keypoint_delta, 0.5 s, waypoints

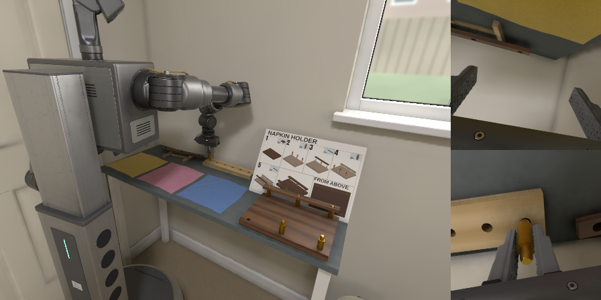R -70 522 1221, 7 99 13, -89 0 45, 18. L -474 461 1226, 44 50 75, -88 6 48, 110. Base. Camera 576, 1 37 93, 100 -3 0

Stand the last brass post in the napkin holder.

R520474455484500510514500488 L500500500 B500500500
